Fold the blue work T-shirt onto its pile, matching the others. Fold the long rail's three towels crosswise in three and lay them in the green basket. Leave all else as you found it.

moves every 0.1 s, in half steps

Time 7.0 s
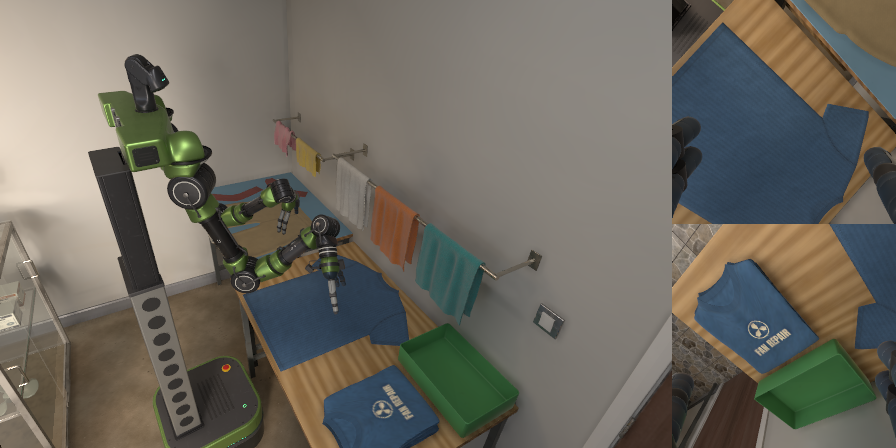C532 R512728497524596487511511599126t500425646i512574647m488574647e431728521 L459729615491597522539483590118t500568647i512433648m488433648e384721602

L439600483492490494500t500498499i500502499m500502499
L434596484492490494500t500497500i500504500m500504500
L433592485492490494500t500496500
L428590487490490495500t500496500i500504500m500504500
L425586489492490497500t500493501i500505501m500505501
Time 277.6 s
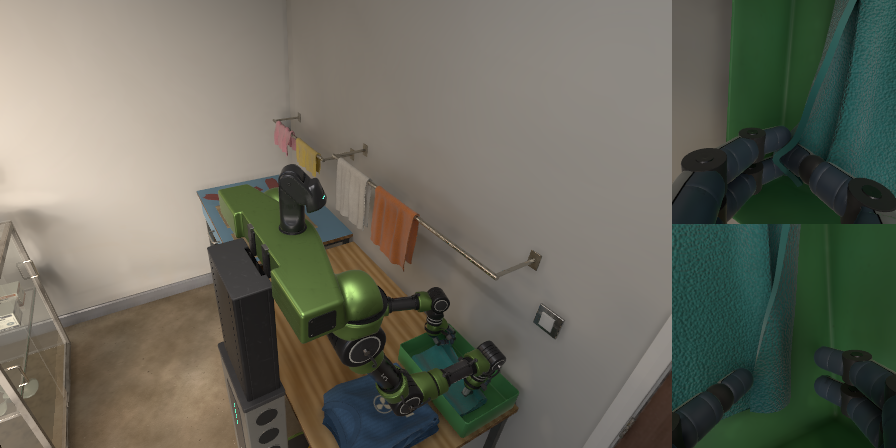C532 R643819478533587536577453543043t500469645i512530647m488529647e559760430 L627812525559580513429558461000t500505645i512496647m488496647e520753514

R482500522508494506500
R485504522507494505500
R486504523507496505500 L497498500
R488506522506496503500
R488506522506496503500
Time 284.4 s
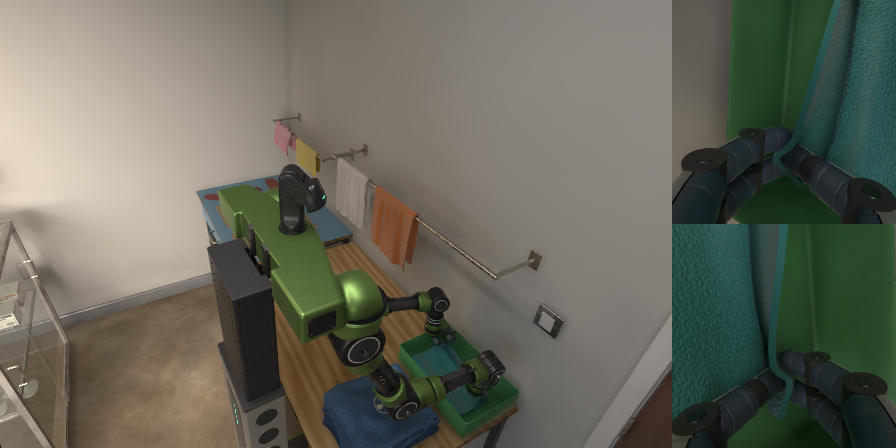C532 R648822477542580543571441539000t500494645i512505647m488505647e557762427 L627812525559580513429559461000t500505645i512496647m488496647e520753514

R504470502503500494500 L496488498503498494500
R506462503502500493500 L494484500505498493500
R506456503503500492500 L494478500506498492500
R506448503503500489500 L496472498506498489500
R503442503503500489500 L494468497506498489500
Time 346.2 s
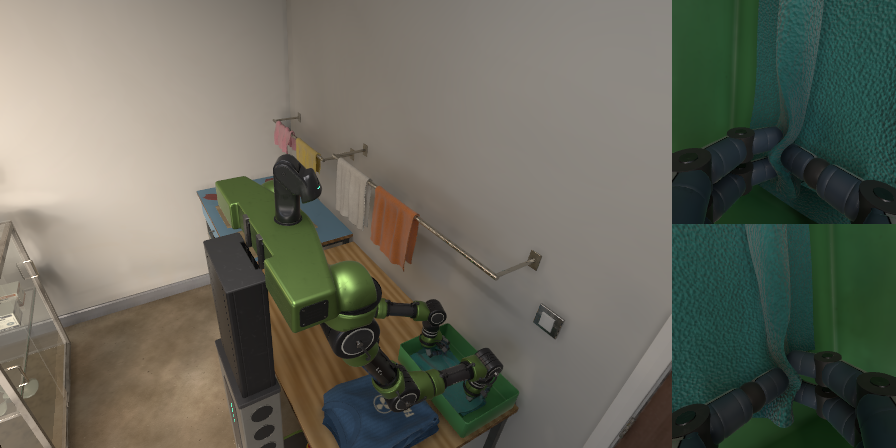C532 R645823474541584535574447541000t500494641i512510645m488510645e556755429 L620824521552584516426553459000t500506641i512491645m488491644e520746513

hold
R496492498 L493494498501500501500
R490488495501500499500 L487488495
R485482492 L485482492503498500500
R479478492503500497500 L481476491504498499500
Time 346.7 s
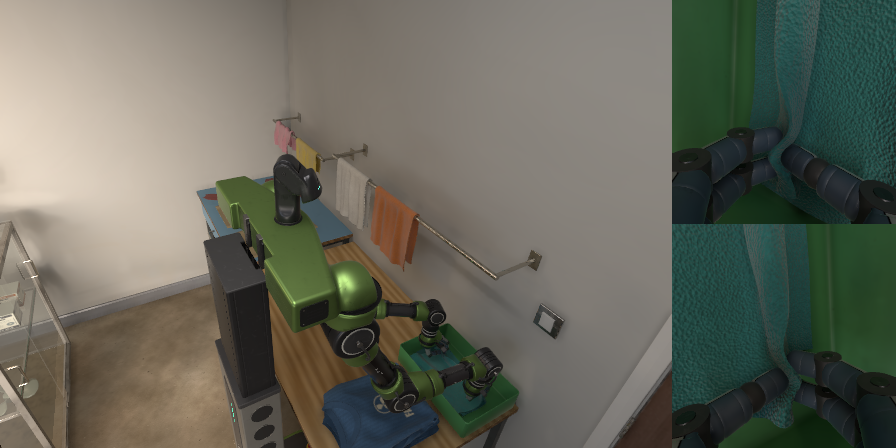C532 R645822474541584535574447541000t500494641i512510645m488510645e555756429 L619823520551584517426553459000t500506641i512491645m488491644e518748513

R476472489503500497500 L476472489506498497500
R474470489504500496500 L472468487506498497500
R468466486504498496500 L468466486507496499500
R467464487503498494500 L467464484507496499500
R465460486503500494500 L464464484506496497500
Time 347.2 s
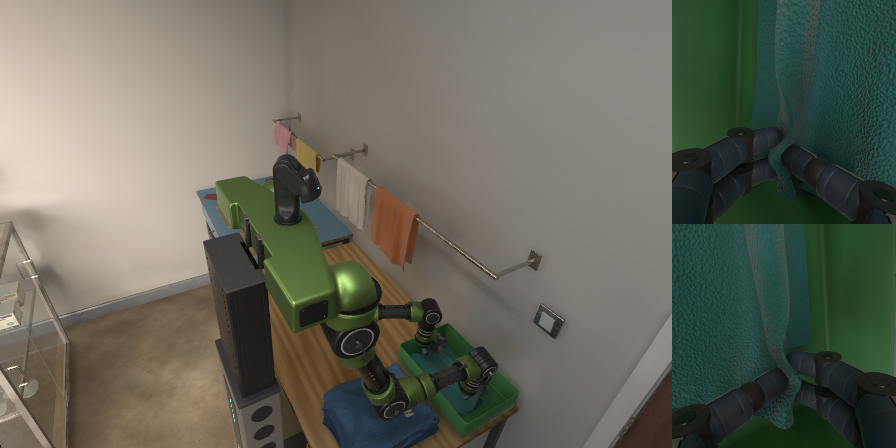C532 R639816472543582538572443540000t500495641i512510645m488510645e547760425 L613816518552583521427556460000t500506641i512491645m488491644e511753511

R464462487503500494500 L464464487504498496500
R462460488 L462466488503500494500
R461462490503500494500 L461468490503500494500
R459462491 L461468490503500494500
R459462491503500494500 L461468492503500494500
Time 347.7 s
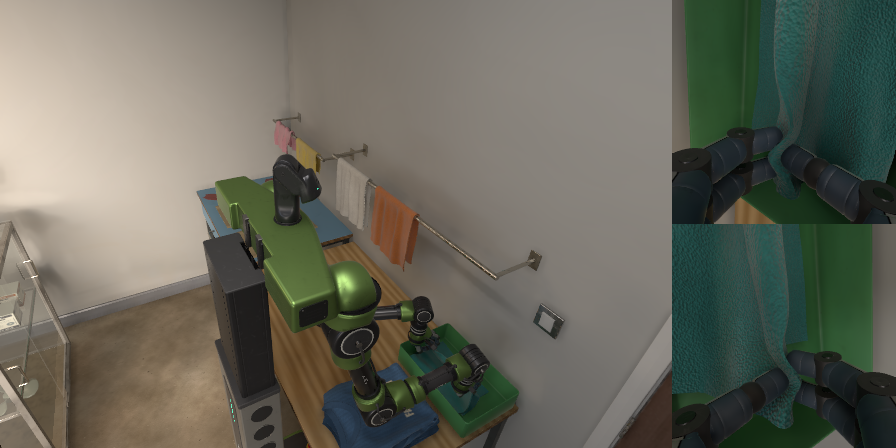C532 R632808469546579539570440538000t500495641i512510645m488510645e538763422 L606809515554580524430559461000t500506641i512491645m488491644e501758509

R461462492503500494500 L461470492503500494500
R459464491 L459472494504500496500
R459464494503500494500 L459470494504500496500
R458464495 L458470495503500494500m500521489
R456466497503500494500 L455474495
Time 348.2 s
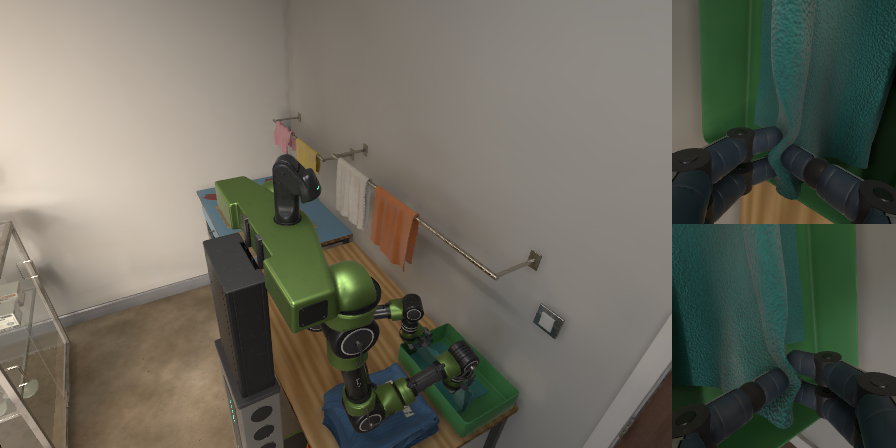C532 R623800468549577541568437537000t500495641i512510645m488510645e530765419 L598803514557578526432563463000t500506641i512490645m488491644e492761508

R455472495503500494500 L453478496503500494500
R454488494 L455492495
R458506495 L458508495
R473526497500500503500 L470522497499498501500
R490538501497500506500 L489530502497498506500
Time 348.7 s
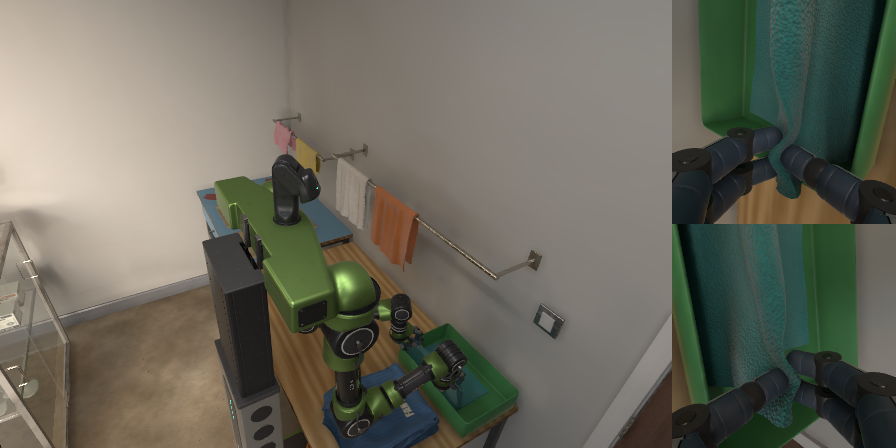C532 R615799467551575542567435536000t500495641i512510645m488510645e522766416 L589802513559576527433565463000t500506641i512490645m488491644e483764508

R511536509497498506500 L508530509495500507500
R528528515497498506500 L523522514497500506500
R539520522498500504500 L530514518497500506500
R541514525498500504500 L533508519
R541510525497500503500 L532508520
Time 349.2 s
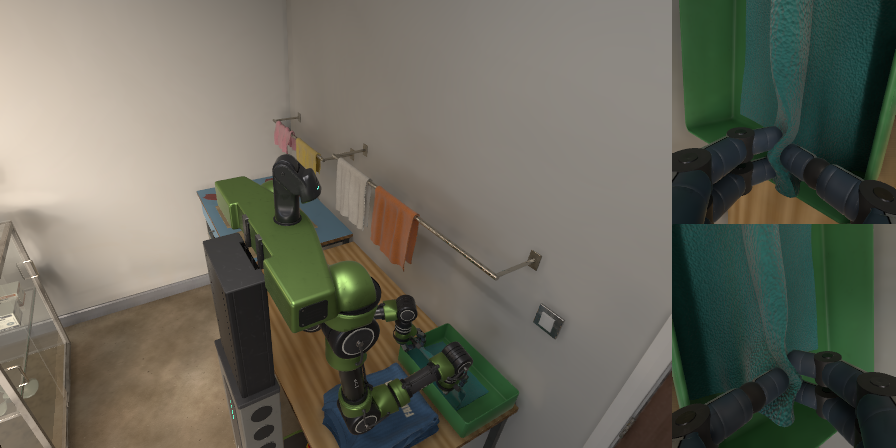C532 R621805470548578540569438538000t500495641i512510645m488510645e529765419 L594807515556579525430561462000t500506641i512490645m488491644e489762509

R541508525497500503500 L533506521499500501500
R541512525 L533510521498500504500
R538518524498500504500 L533514521
R536524522 L532520520498500504500
R534528520498500504500 L530526518497500503500
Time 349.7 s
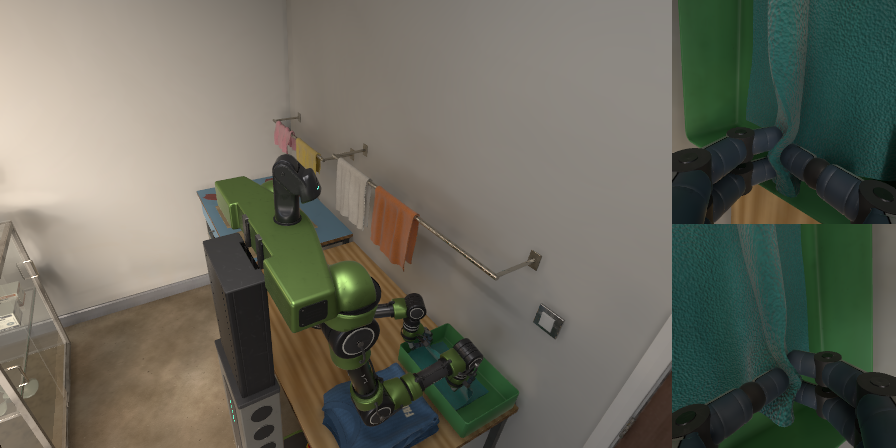C532 R630809475546580539571441539000t500495641i512510645m488510645e539763424 L601810520554581524429559461000t500506641i512490645m488491644e497760510

R532532520 L529528517497500503500
R530534518497500503500 L526530517497500503500
R530534518497500503500 L527530518498500504500
R530534518497500506500 L527530518498500504500
R529532517497500506500 L527530518497500506500
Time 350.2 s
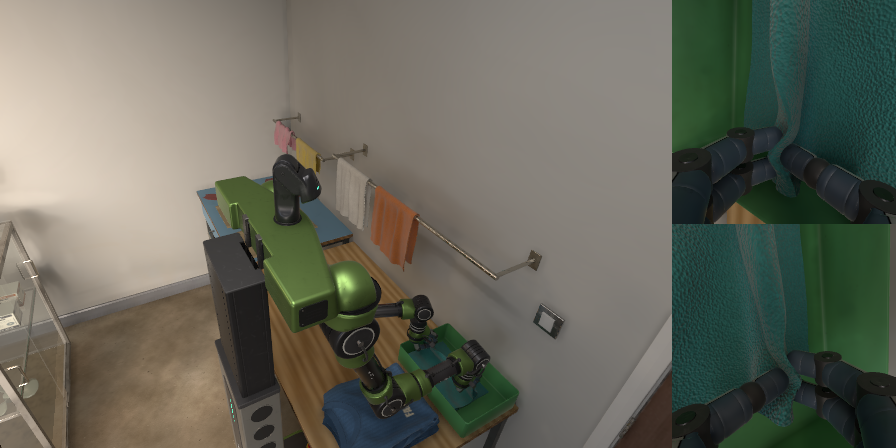C532 R636815479544581538572443540000t500495641i512510645m488510645e547760428 L607816523552582523428557460000t500506641i512490645m488491644e505756512

R528528515 L526528517
R523524514497500503500 L523524514498500504500
R519522512497500503500 L519522512498500504500
R517518509 L515516511
R514514509498500504500 L511514509497500503500
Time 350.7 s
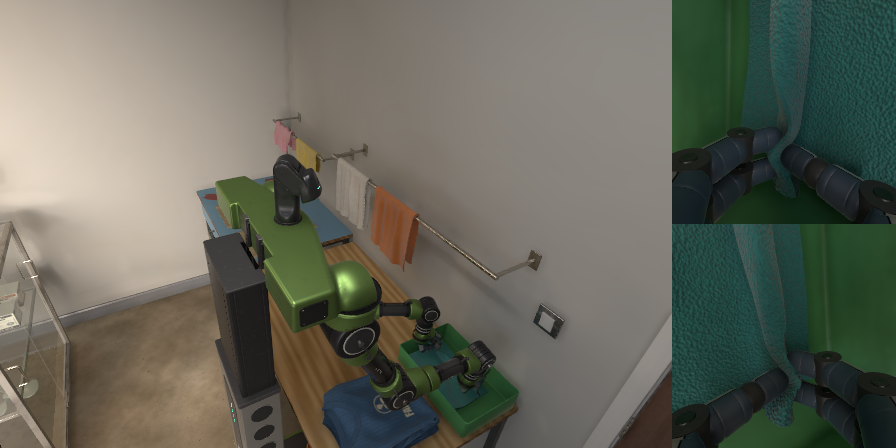C532 R642822482541584537574446541000t500495641i512510645m488510645e554756431 L613822526549585522426553459000t500506641i512491645m488491644e514751514

hold
R503502503
hold
L497498500
hold
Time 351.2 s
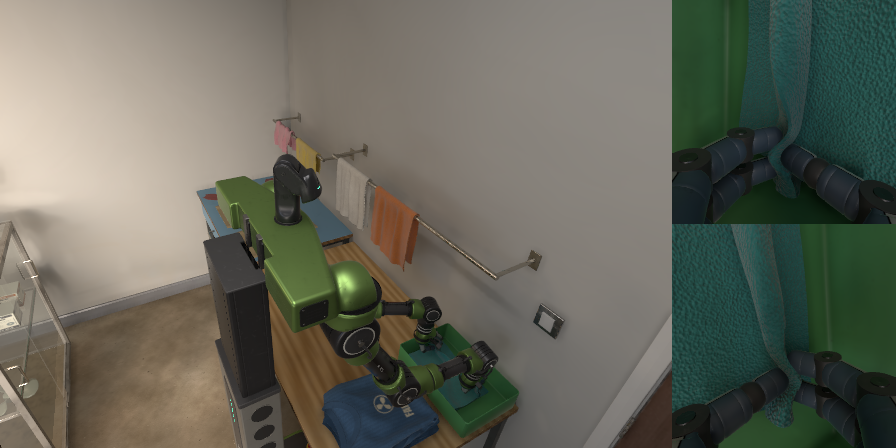C532 R643823483540584536574447541000t500494641i512510645m488510645e557754433 L614824527548585521425552459000t500506641i512491645m488491644e515750514

hold
R501496501500500497500t500520488i500479490m500480490 L501496501501500499500t500479488i500520491m500519491
R504492502502500496500t500509496i500490495m500490495 L501492501502500496500t500491496i500510496m500509496
R504490502502500496500t500494503i500502500m500502500 L503490503t500505503i500498501m500497501
R504488502503500494500t500487505i500508502m500508502 L503488503503500494500t500512504i500492502m500491502
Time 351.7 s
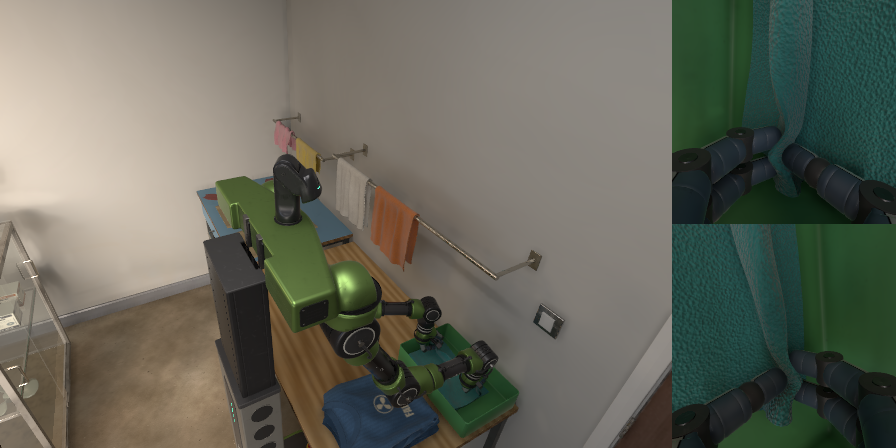C532 R644823483541583537573446541003t500492642i512512645m488512645e557754432 L615823527549584521426554459002t500509643i512489646m488489645e515750514

R504488504t500484504i500509501m500510501 L504488504503500494500t500515504i500490501m500489502
R504488504503500494500t500486503i500508501 L504490504503500494500t500513503
R505490506t500492501i500506501m500507501 L505490506503500494500t500508501i500493500m500493501
R504490504502500496500t500497500i500504500m500504500 L507490505m500496500
R507490505503500494500t500498499i500504500m500504500 L507490505502500496500t500503499i500496500m500496500
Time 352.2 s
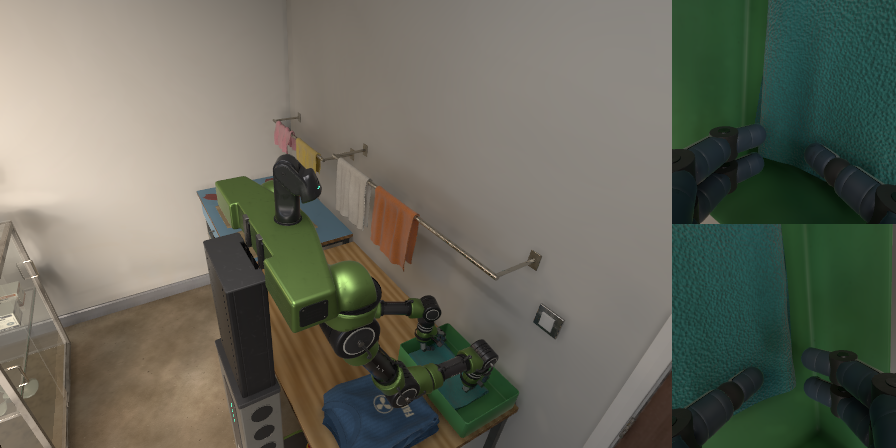C532 R646821484544581538572443540028t500477646i512521647m488522647e556755432 L616821528552582523428557460028t500523646i512478646m488478647e514750514

R507492505503500494500t500498500i500504500m500504500 L507490505503500494500t500503500i500496500m500496500
R507492505505500493500t500497500 L508492506503500492500
R507492505503500492500t500496500i500504500m500503500 L508492506505500490500t500503500i500496500m500497500
R507492505505500490500t500497500 L510492508505500490500
R507492505506500489500t500497500i500503500m500503500 L510492508506500489500t500503500i500497500m500497500
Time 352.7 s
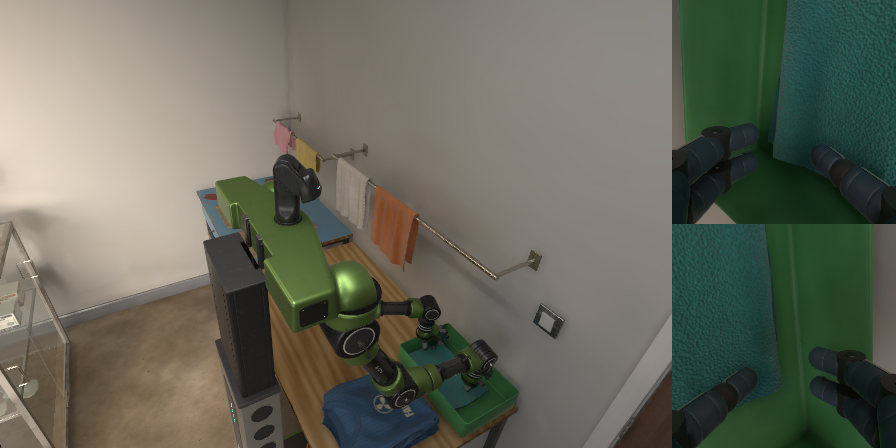C532 R648819485548578541568438538036t500472646i512526647m488526647e555755432 L619819529557578525432562462036t500527646i512474646m488474647e514751514

R507492505506500489500 L510494508506500489500
R507494505506500489500t500499500m500501500 L510496508506500489500t500501500i500499500m500499500
R505498506505500490500 L511498506505500490500
R505502506505500493500t500501500i500499500 L511502506505500493500t500499500m500501500
R507506505505500493500t500505499i500496499m500497499 L511506509505500493500t500495499i500503499m500504499
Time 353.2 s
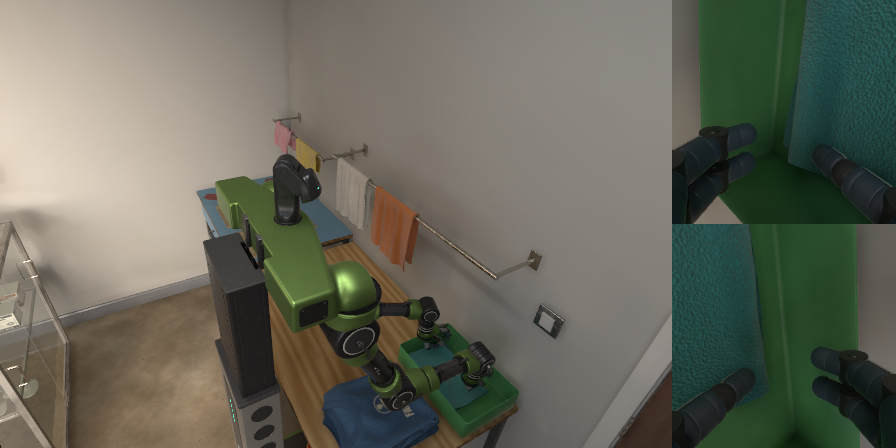C532 R650819486553573543564432535038t500472646i512527647m488527647e554756431 L622819531562573528436568464038t500528646i512472646m488473647e513751514

R507508505505500493500t500502500i500498500m500498500 L511508509503500494500t500498500i500503500m500502500
R507510505t500506498i500495499m500495499 L510510508503500494500t500494498i500505499m500505499
R505510506502500496500t500501500i500499500m500498500 L508508506t500499500i500502500m500501500
R505508506t500504499i500497499m500497499 L508508506t500497500m500503500
R504508504t500500501i500499501m500499501 L508506506t500493499i500504499m500505499
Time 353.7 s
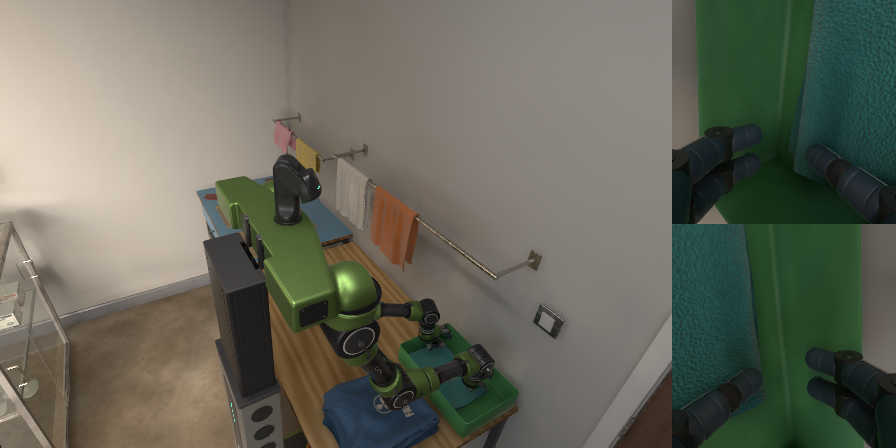C532 R652821487556570545562429534029t500477645i512523646m488523646e554756431 L624821532564571530438571466030t500523645i512476646m488477646e515750514

R506508503t500504499i500497499m500497499 L508506506t500499500i500501500m500502500
R506508503t500499501i500501501m500501501 L507506505t500493498i500506499m500506499
Ri500501500m500500501 L503504503t500504501i500499501m500498501
Ri500501501m500501501
hold
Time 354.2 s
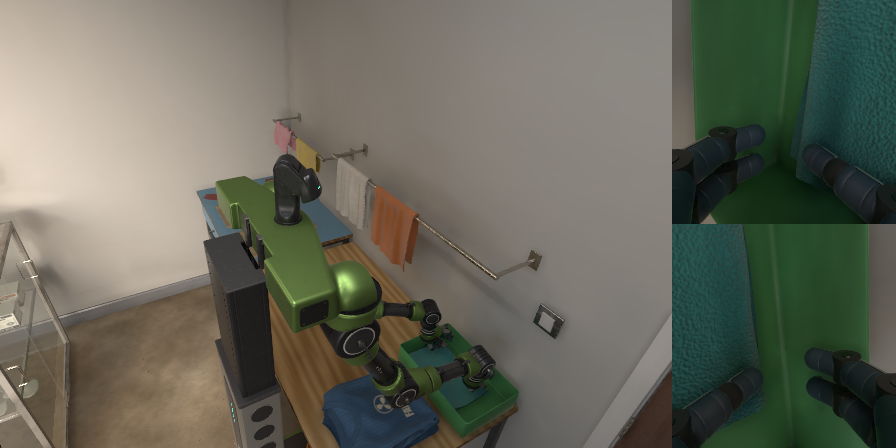C532 R653823488556570545562429534030t500476645i512523647m488523647e556755432 L626823533564571530438571466027t500522645i512478646m488479647e517748515

hold
hold
R496484498t500497500i500502500m500502500 L496486498499502499500t500503500i500497500m500497500
R493470498499502499500 L493472498497502497500
R487452495t500498500 L489454497497504497500i500498500
R479440492 L483442494496504496500
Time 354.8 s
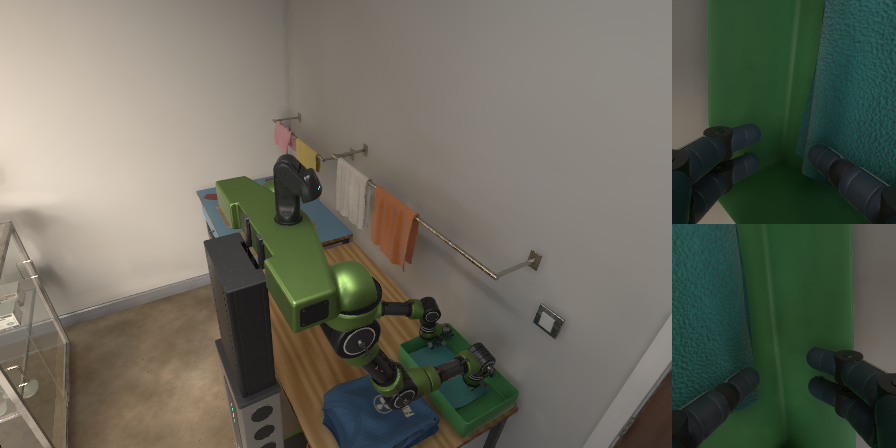C532 R652819487556570544562429534034t500474646i512525647m488525647e554756431 L625819533565570528438571466034t500526645i512475646m488475647e515750515

R472430487499502499500 L475430490497504497500
R467424484 L468424486497504497500
R460422483 L463422483
R454424479501500499500 L457424482
R447428478 L453426481500500497500
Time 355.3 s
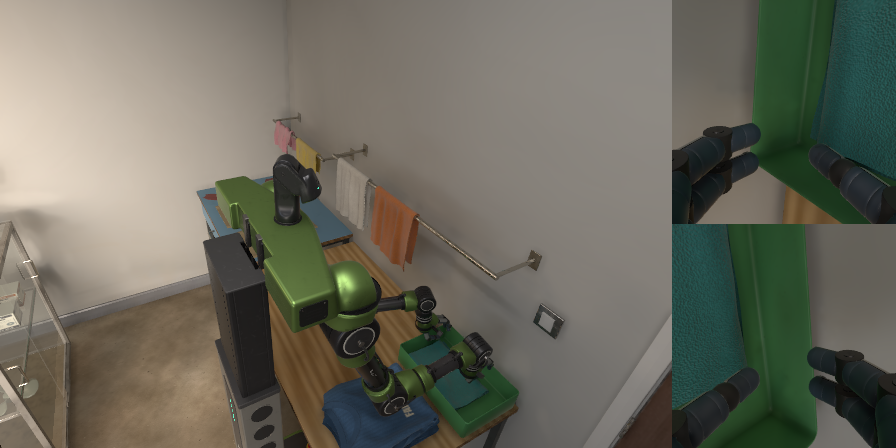C532 R645804484557570543561429534034t500474646i512525647m488525647e547760428 L619804530567570525439571466034t500526645i512475646m488475647e506755514

R444430478501500499500 L450428481
R442430477 L447432481503500497500
R440432479502500496500 L443434482503500497500
R439434480503500494500 L440436482503500494500
R437438481505500493500 L440436482503500494500
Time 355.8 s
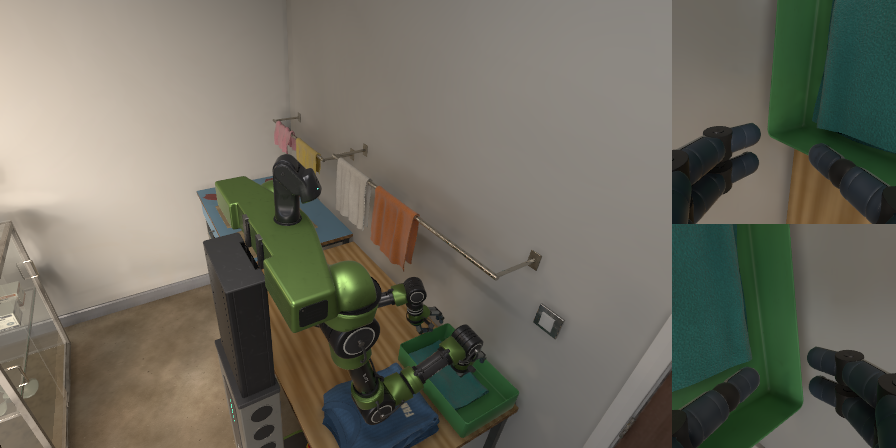C532 R633789479559568544560427533034t500474646i512525647m488525647e537763424 L608789526569568526440573467034t500526645i512475646m488475647e496760512

R440442484505500493500 L440442484505500493500
R443450487503500494500 L444450486505500493500
R451460491503500494500 L450460489
R461470492503500494500 L459470491502500496500
R473482494 L473482494
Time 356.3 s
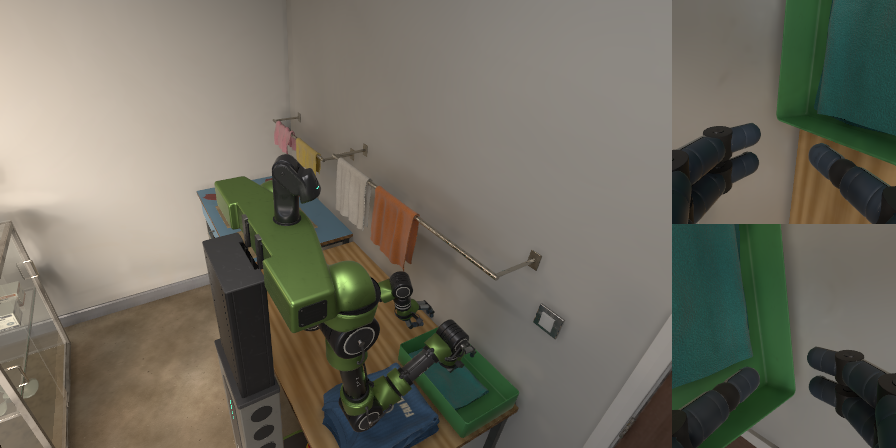C532 R623780477561565545557424531034t500474646i512525647m488525647e529765420 L597780524571565527443576469034t500526645i512475646m488475647e487763510

hold
hold
hold
hold
B498505500
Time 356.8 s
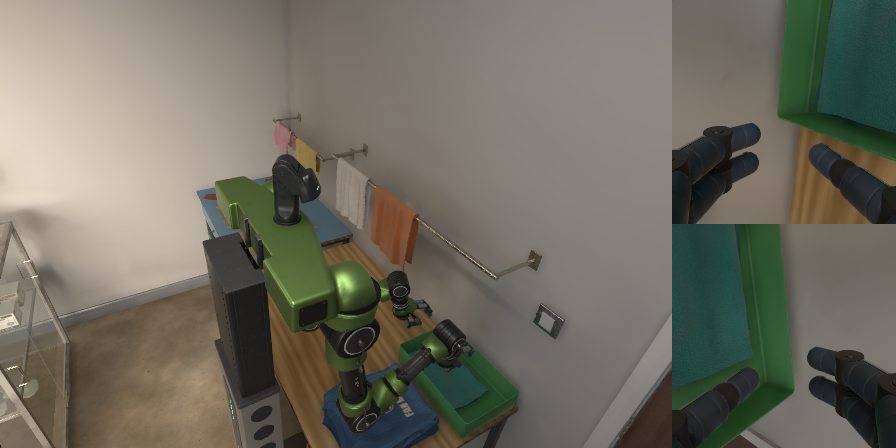C532 R621778477562564546556423531034t500474646i512525647m488525647e527765419 L595778523572564527444576469034t500526645i512475646m488475647e486763510

B495515500
B492526500
B488536500
B485544501
B483551501
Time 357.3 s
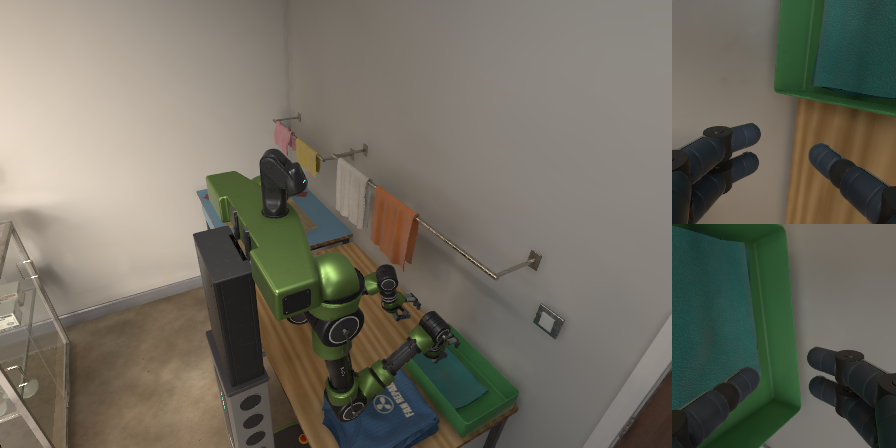C532 R609778488562564546556423531034t500474646i512525647m488525647e515765430 L584778534572564528444576469034t500526645i512475646m488475647e474763521

B482557500
L501498499501500499500 B480561500
B479562500
B479561501
B480560501
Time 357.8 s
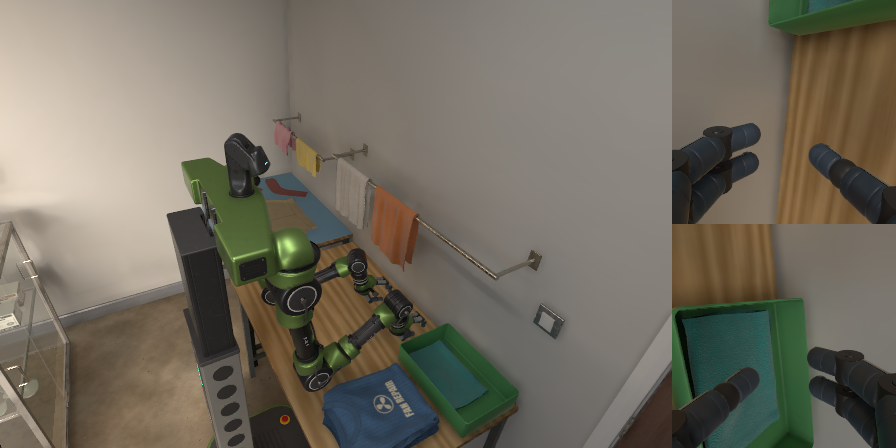C532 R584778512562564546556423531034t500474646i512525647m488525647e490765454 L558778558572564528444577469034t500526645i512475646m488475647e449763545

R499498499 B482557501
L499500499 B483551500
B485544500
B488535500
B492526500
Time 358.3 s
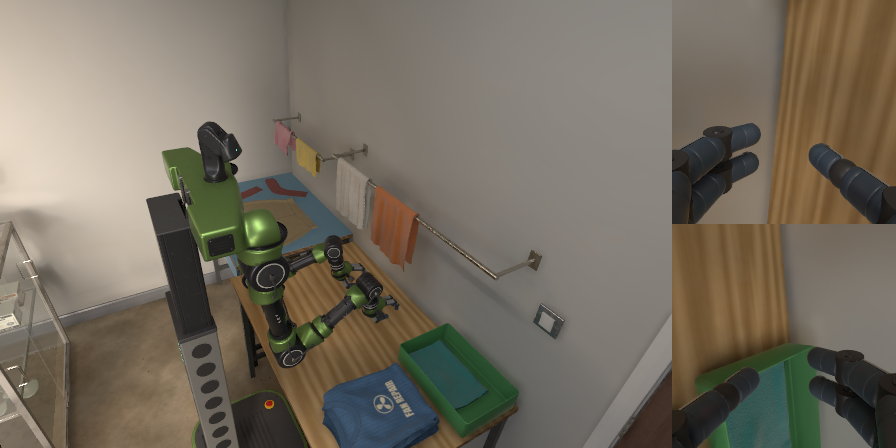C532 R563778531562564546556423531034t500474646i512525647m488525647e470765473 L537778578572563528444577469034t500526645i512475646m488475647e428763564

B495516500
hold
hold
hold
hold
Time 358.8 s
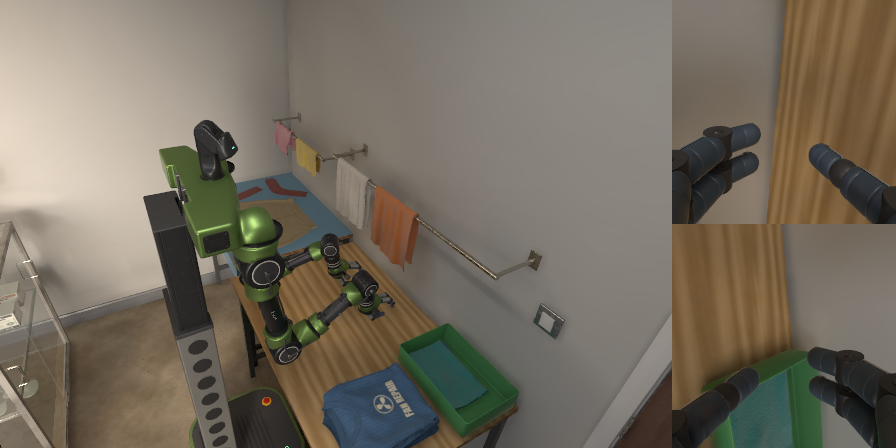C532 R561778533562564546556423531034t500474646i512525647m488525647e467765476 L535778580572564528444577469034t500526645i512475646m488475647e425763566

hold
hold
hold
hold
hold
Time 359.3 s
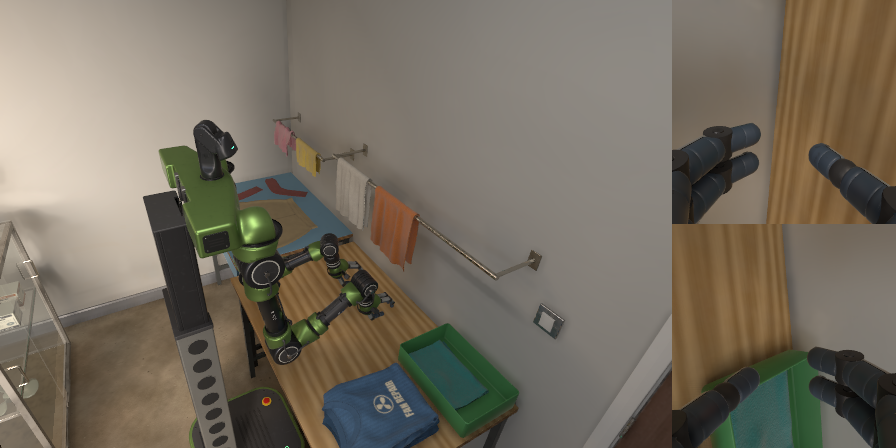C532 R560778534562564546556423531034t500474646i512525647m488525647e467765476 L534778580572564528444577469034t500526645i512475646m488475647e425763566

hold
hold
R497496500e506510503 L497496500e506510500
Re511520506 Le511520501
Re515530508 L497498500e514528501
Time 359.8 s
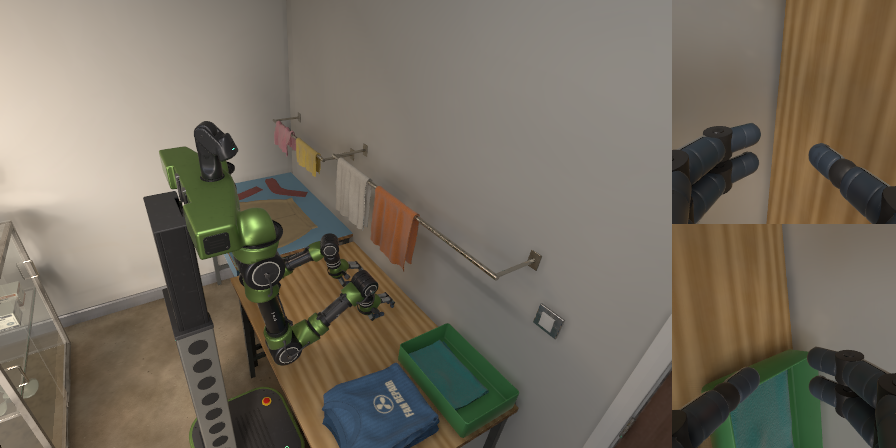C532 R560778533562564546556423531034t500474646i512525647m488525647e467767476 L534778580572564528444577469034t500526645i512475646m488475647e425765566

Re515530508 Le514528501
R497502500 L497500500
R497500500
L497498500
hold
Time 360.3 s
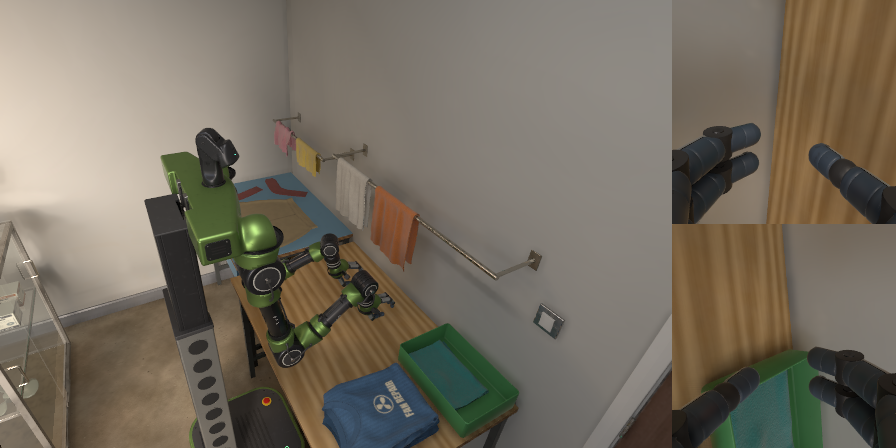C532 R560778533562564546556423531034t500474646i512525647m488525647e469770477 L534778580572564528444577469034t500526645i512475646m488475647e427768567

hold
hold
R497500506503500494500 L498500504503500494500
R495500510506498489500 L497500508505502490500
R492500515509498483500 L494500514509502483500
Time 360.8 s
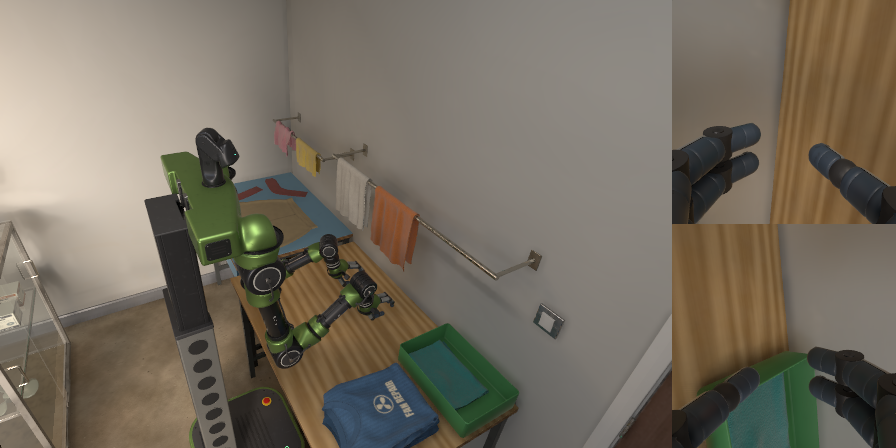C532 R560778535564560548553421529034t500474646i512525647m488525647e468771476 L534778581574561529447579471034t500526645i512475646m488475647e426769567

R491500519512498481500 L492498518511502479500
R490500525515498475500 L492498521513502475500
R490502528518498473500 L493500525514504471500
R493502531520496468500 L494498529516504467500
R496502534521496467500 L496498534519504464500
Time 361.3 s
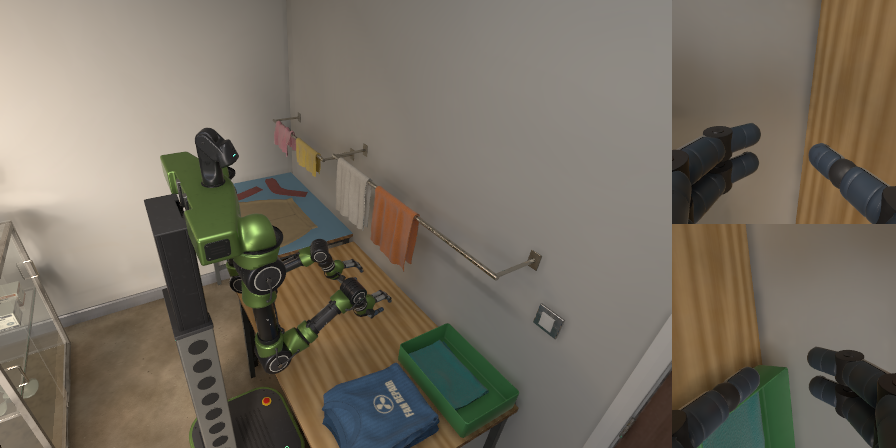C532 R559778540573541555536409520034t500474646i512525647m488525647e458772471 L534778586585542532463591480034t500526645i512475646m488475647e415771566

R494502535520496466500 L497496535519504464500
R495502537520496466500 L497496535519504464500
R495502537522496464500 L498494537519504464500
R498500537522498464500 L498494537520502463500
R500496538522500464500 L500492538520500463500
